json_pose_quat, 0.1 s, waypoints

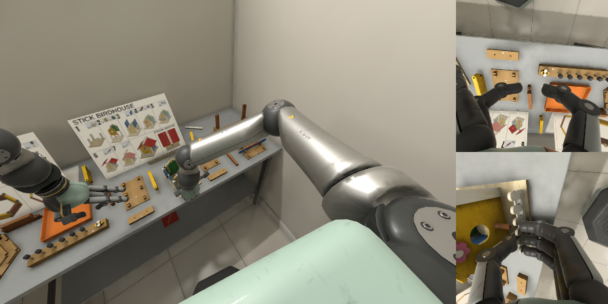R 524 -3 21, 33 11 -94, -88 -33 -34, 0, tips 0 -25 147, 23 -9 134, 0 -9 134, -23 -9 134. L 492 292 163, 0 0 -100, -18 98 0, 28, tips 0 24 129, 23 -103 129, 0 -22 130, -23 -101 131. Base. Camera 128 -30 681, 62 -27 -74, -39 -92 0
{"right": {"position": [0.524, -0.003, 0.021], "rotation": [0.140, -0.808, 0.562, -0.104], "gripper": 0.000, "thumb": [0.000, -0.025, 0.147], "index": [0.023, -0.009, 0.134], "middle": [0.000, -0.009, 0.134], "ring": [-0.023, -0.009, 0.134]}, "left": {"position": [0.492, 0.292, 0.163], "rotation": [0.001, -0.093, 0.996, -0.001], "gripper": 0.028, "thumb": [0.000, 0.024, 0.129], "index": [0.023, -0.103, 0.129], "middle": [0.000, -0.022, 0.130], "ring": [-0.023, -0.101, 0.131]}, "base": [0.000, 0.000, 0.000]}

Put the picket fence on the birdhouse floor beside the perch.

{"right": {"rotation": [0.142, -0.809, 0.561, -0.103], "gripper": 0.013, "thumb": [0.000, -0.033, 0.145], "index": [0.023, -0.002, 0.139], "middle": [0.000, -0.001, 0.139], "ring": [-0.023, -0.002, 0.139]}, "left": {"position": [0.493, 0.291, 0.163], "rotation": [0.000, -0.095, 0.995, -0.001], "index": [0.023, -0.102, 0.130], "middle": [0.000, -0.021, 0.130], "ring": [-0.023, -0.104, 0.128]}, "base": [0.000, 0.000, -0.001]}
